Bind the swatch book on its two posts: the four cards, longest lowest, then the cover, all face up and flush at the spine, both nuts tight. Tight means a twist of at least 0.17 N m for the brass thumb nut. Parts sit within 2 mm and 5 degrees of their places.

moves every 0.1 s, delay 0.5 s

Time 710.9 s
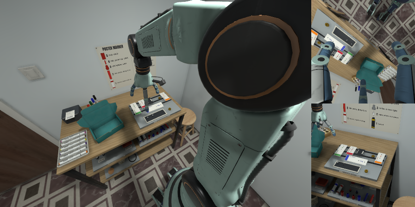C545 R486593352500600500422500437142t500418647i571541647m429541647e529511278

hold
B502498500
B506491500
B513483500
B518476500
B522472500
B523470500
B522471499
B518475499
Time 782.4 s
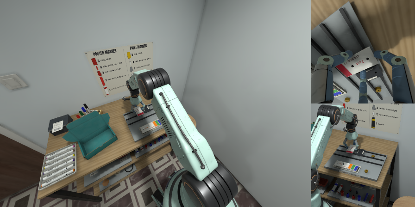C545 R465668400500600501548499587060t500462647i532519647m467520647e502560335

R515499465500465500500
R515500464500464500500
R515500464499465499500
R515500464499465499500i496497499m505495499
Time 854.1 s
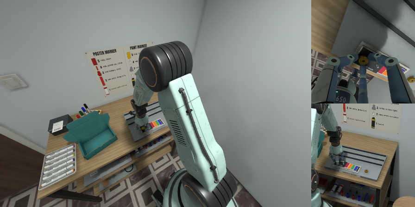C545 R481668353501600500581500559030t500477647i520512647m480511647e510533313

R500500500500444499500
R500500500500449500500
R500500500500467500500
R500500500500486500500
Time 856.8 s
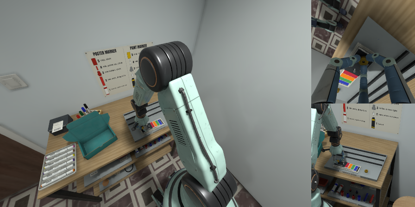C545 R482668353501600500446500584019t500484646i516507646m485511645e510533313

R500499500500511500500
Rm522480483
Ri472492483m523479482
hold
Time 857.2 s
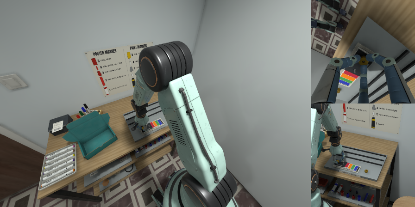C545 R482668353501600500447500585018t500484646i516507646m485511645e510533313

R500500500500501500500i472493483m522478482
R500500500500508500500
R501499500500515500500
R501499500500512500500i471494483m521477482
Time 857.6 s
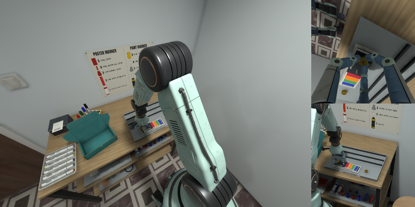C545 R482668353501600500459500591018t500484646i515505645m485512646e510533313

hold
Ri470496483m520475482
hold
R501500500500502500500i470497483m520474482
R501500500500509500500
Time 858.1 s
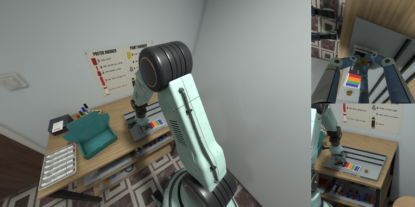C545 R482668353501600500472500596018t500484645i515505645m486513646e510533313

R501500500500514500500
R501500500500511500500i470498483m520474481
hold
hold
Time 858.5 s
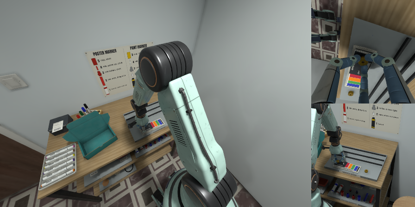C545 R481668353501600500473500596018t500484646i514505645m485512646e510533313

Rt501518490i469497482m526481481
Rt501515491i471493482m526496486
Rt500511494i485482486m519505493
R502500500t500509495i494485493m519503493
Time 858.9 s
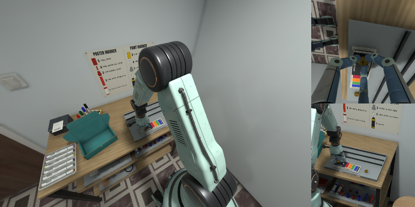C545 R481668353501600500487500599018t500485645i514506645m483510646e510533313

R501500499500501500500i496487494
R502501499500506500500i496488494
R501500500500512500500t500498505i515499510m498514507
R500500500500509500500t500500505i514499510m500513507
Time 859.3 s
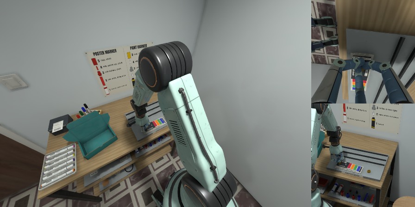C545 R481668353501600500488500599002t500496640i493508636m490492638e510533313

Rt500500504i513498509
R501501501500498500500i511497508m503511505
Ri510496507
Ri514499507m504510504
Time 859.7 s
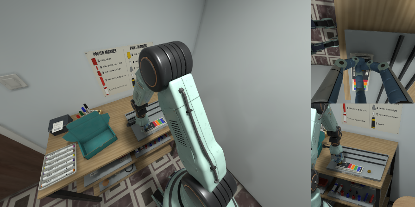C545 R482668353501600500494500600001t500496641i493505637m490493639e510533313

Ri514499506m505510503
Rt500501499
R500502501t500504498i507496504m505510500
R500500501t500504497i503496501m504510499
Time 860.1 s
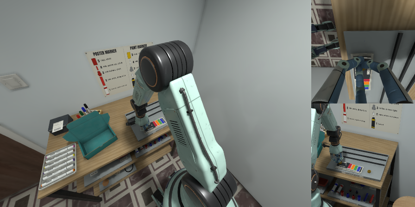C545 R481667353501600500498500600002t500495647i494506640m489494644e510533312

R501498501
R501496501500500500500
R501496501t500503498m504510501
Ri502497500m503509501
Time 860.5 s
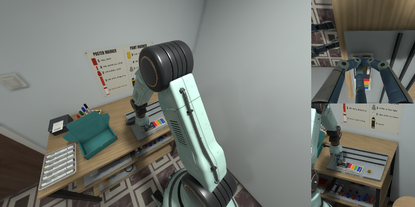C545 R481667353501600500498500600001t500493648i502506644m490493645e510533312

Rm503509501
hold
Rt500502498m503510501
Rt500500499i503499501m500508502
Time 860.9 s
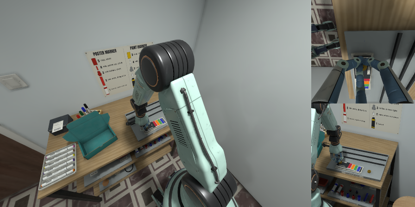C545 R482666353501600500498500600000t500494647i501505644m489495643e510532312

R501499502t500491500i510503502m493512503
R502499502t500480501i519509503m484517504
R504498503t500477501i521510502m480519504
R506498504i515507501m479520506
R507499504t500494499m478521507
R507499504m482520506
R506498503t500501500i501500500m485517505
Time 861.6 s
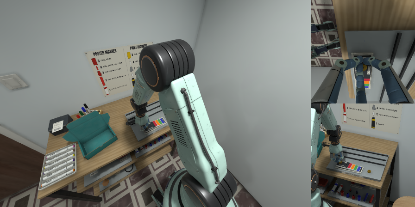C545 R482666353501600500498500600005t500489646i506507645m489496642e510532311

R506498503m488516504
R506498504i500499500
R506498504500499501500t500501500m490512503
Rm491510503
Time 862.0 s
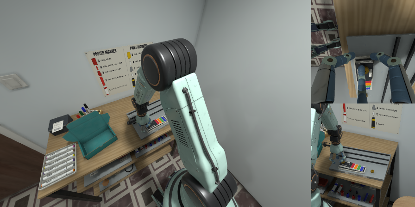C545 R483665354501600500498500600039t500470647i524515647m478509644e511531311

hold
Rm493507502
Rt500501500m494506502
R502500502m494505502
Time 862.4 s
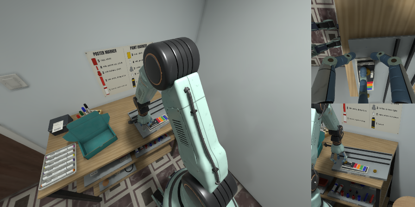C545 R486664354501600500498500600043t500471647i524515647m475516646e513531311

Rm495505502
Rm494505501
Rm494504501
hold
Rm495503501
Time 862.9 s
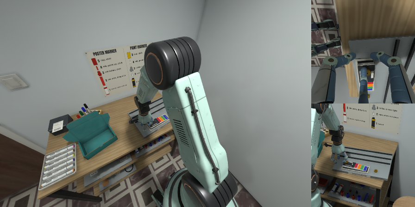C545 R486664354500600499498501600043t500472647i524514647m474517648e513531311

hold
hold
Rm496503500
hold
R500499500m496503500
